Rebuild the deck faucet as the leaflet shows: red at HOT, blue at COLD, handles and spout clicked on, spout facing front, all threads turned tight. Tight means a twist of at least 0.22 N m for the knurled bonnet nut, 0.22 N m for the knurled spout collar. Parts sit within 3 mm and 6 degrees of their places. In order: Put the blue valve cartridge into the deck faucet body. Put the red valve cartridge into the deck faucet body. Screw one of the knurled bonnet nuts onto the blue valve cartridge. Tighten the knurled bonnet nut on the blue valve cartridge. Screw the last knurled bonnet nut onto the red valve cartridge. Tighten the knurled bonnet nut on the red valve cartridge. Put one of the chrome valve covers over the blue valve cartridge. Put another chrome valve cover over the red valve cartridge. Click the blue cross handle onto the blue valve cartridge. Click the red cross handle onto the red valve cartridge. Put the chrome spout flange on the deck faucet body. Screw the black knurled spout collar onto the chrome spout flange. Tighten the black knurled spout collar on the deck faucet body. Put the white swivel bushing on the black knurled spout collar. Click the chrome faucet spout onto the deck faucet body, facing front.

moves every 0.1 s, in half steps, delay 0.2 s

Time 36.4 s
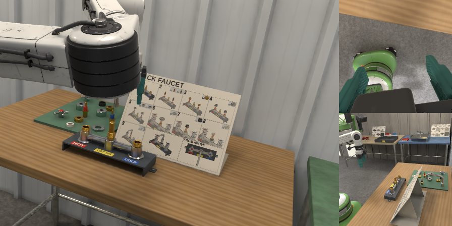C521 R477574455500600500600500502094e480529370

hold
E490509
E465532
E432561
E405586
E394596
E403588
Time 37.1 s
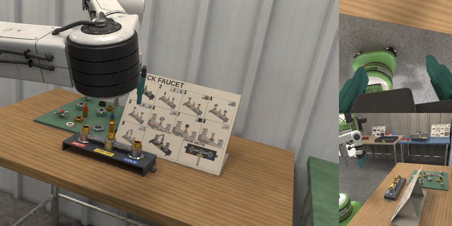C521 R477574455500600500600500502094e480529370

E431563
hold
hold
hold
hold
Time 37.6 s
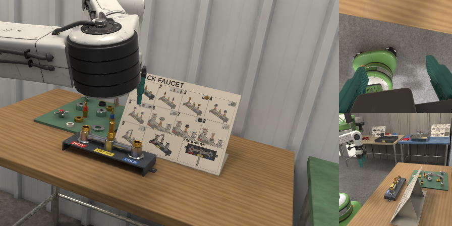C521 R477574455500600500600500502094e480529370

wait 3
B501501500
B504502499
B509504499
B513506499
B517508498
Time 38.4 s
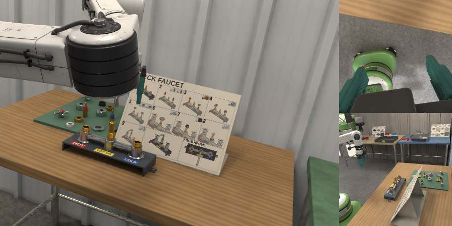C521 R477574456500600500600500501094e480529371

B521510497
B524511497
B528513497
B532515496
B535517496
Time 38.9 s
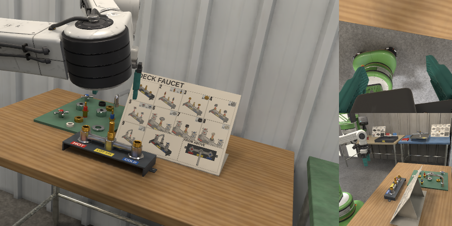C521 R473574465500600500600500501094e476529380

B537518496
B540518495
B542519495
B543521495
B544521494
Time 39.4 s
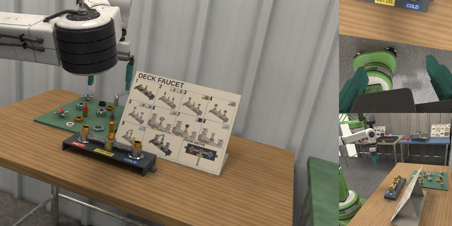C521 R466574483500600500600500499094e467529398

B545521494
B546521495
B546522495
B545522494
B544520494
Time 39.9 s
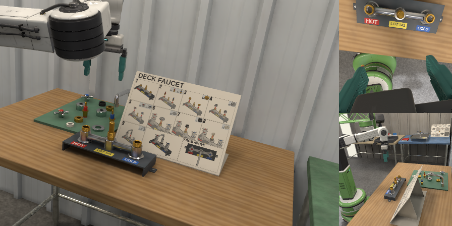C521 R458574506500600500600500497094e458529421

B543520495
B541519496
B538518496
B536517495
B533516496
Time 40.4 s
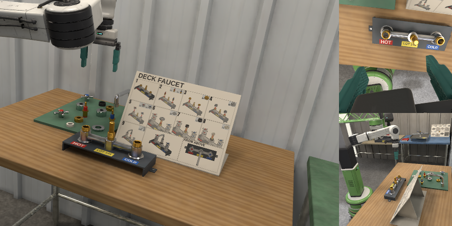C521 R450574528500600500600500495094e448529443

B530514497
B527512497
B523511497
B519509497
B515507498
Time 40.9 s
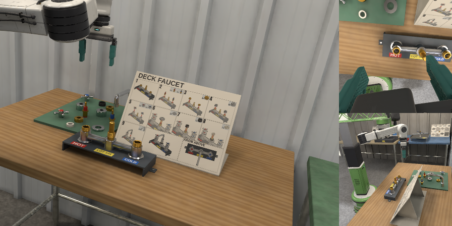C521 R446574545500600500600500494094e442529460

B510505499
B506503499
hold
hold
hold
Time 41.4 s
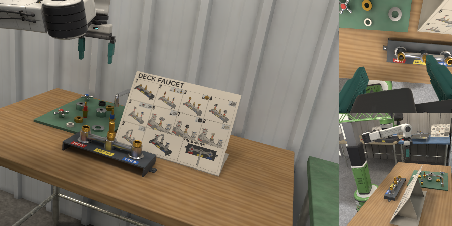C521 R443574551500600500600500493094e439529466

hold
R506520511500500500460
R513546525502502500460
R522574542504504499460
R528592551507508497500
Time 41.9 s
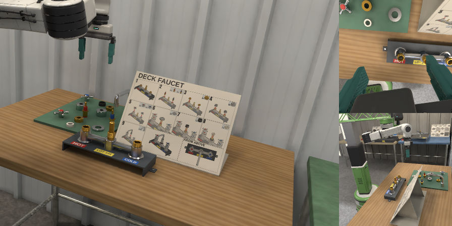C521 R444576552500600500600500493094e439530467

R532606560509508498460e512568539
R533610563509508498460e509568543
R533610563509510498460e505568542
R532606560509510498467
R529594553509508498500
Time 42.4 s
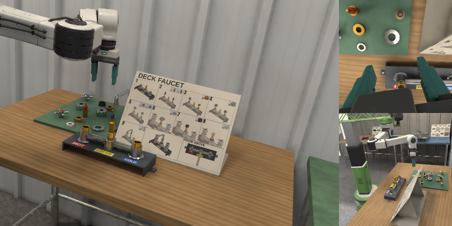C521 R451600566500600505599500487063e443546477

R523580544507506497500
R517558532
R511538523
R508518512
hold
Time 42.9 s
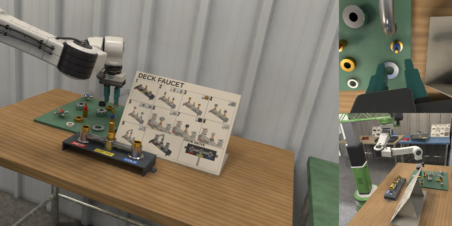C521 R457623579501599510598501481030e442560488

hold
hold
hold
R500510500502500498500
R500522500
R500534500e496514501
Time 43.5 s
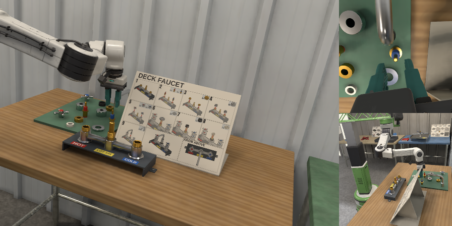C521 R458626580502599511598500481030e442562489

R502542502e496516507
R500546500e495520505
R500542500
R500530498
R500520500
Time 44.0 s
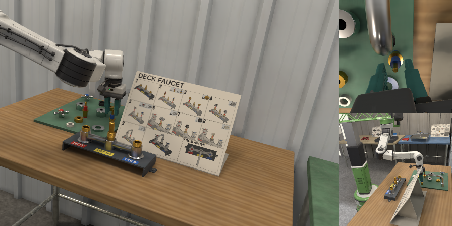C521 R458636580502599511598500481030e441566490

hold
R500502500
hold
R500500500500500500470
hold
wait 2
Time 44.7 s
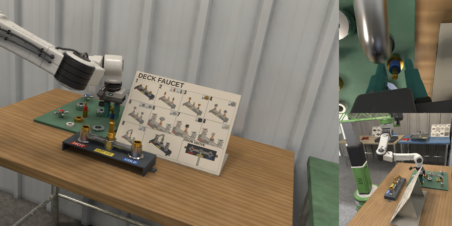C521 R459640580503599512598500481030e440569490

hold
hold
hold
hold
R500476500
R498448498
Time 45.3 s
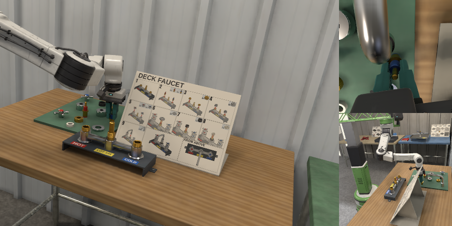C521 R459640580503599512598500481016e440569490

R498418489
R496400479e512444474
R496396454e507438450
R496408425
R499428402
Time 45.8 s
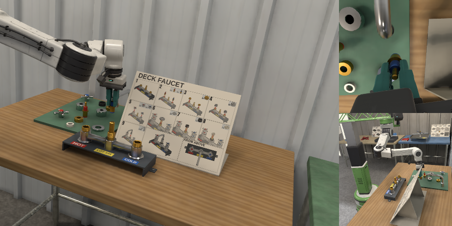C521 R458622577503599512598499481016e442561486

R503444390
R513460382e461474397
R524474380e454476400
R536486381500500500500e450484409
R550496384e451494424
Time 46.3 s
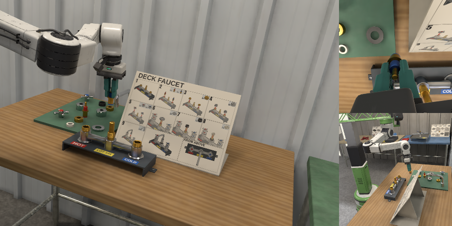C521 R460606550503599512598499481016e437551463

R561504390e458494440
R569512398
R577520408
R581526419
R573532436
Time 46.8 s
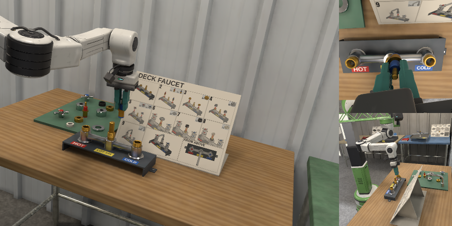C521 R475607522503599512598500481016e425549444

R560536452e501508504
R537536473
R517530489
R504518499
hold
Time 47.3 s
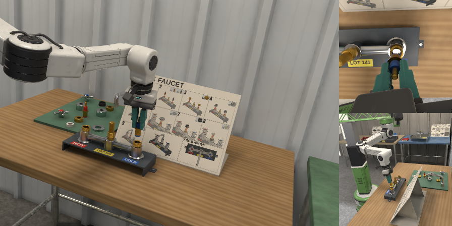C521 R490615509503599512598500481016e424552444

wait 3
R500500500
R500502502
R500504502
R500508500
R498510500
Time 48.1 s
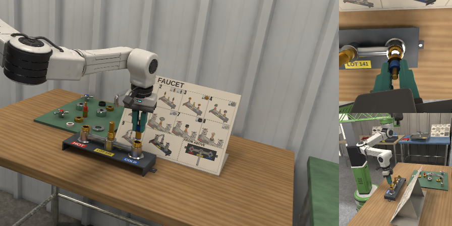C521 R491617509503599512598499481016e424554444

R498510500
R500510500
R500512500
R500512500
R500510500
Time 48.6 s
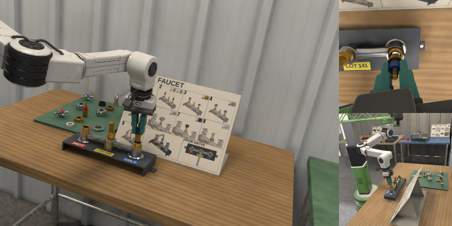C521 R491620509503599512598499481016e424555445

R500510500
R500510500
R500512500
R500512500
R500510500
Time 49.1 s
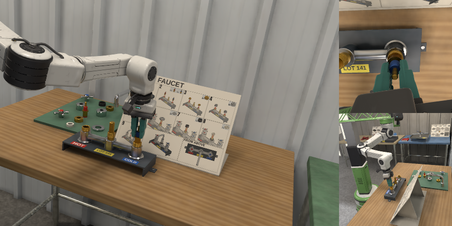C521 R491623509503599512598499481016e424557445

R500510500
R500510500
R500510500500500500514
R498508500
hold
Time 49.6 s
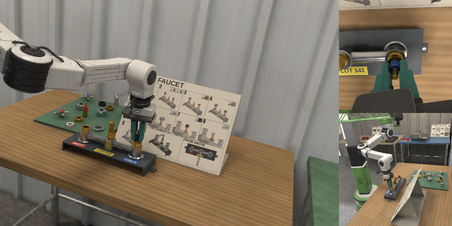C521 R491626509503599512598499481016e424559446

hold
hold
R500500500
hold
hold
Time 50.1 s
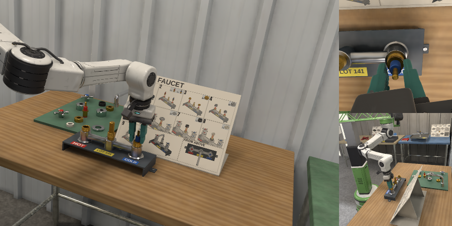C521 R490627509503599512598499481030e424560446

R500474500
R500448500e500468490
R497430505e504458491
R488428516e504458493
R470436543
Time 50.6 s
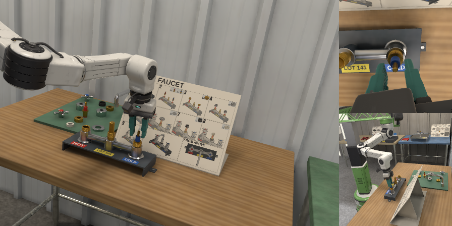C521 R490620509503599512598499481030e424557445

R450452569
R433476592498500502500
R427492601496500501500e529496537
R424506604496500501500e534500548
R424512604496500501500
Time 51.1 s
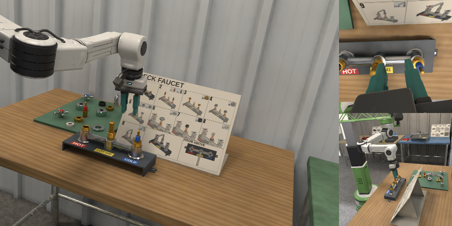C521 R479608525503599511598499481030e427550446

R424518604495500503500
R424520602495500503500
R424524602496500501500
R424526602496500501500e534516589
R424528602496500501500
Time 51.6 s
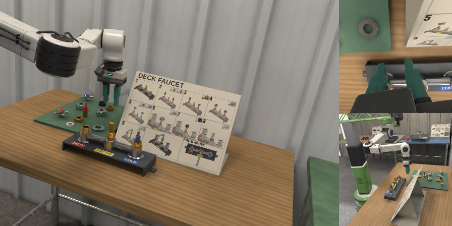C521 R458612552502600506598499480030e436553462

R427528601496500501500
R427532601
R430532597498500502500
R437528584498500502500e504520595
R448524571e500510584
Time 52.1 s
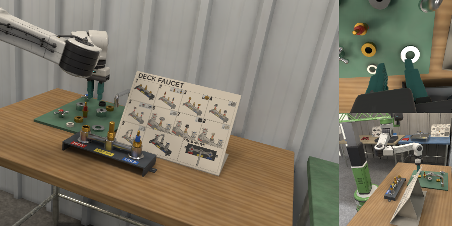C521 R439620579501600502598499480030e443558489

R462518551500500500500e497510559
R474512535
R488504518
R497500505
hold
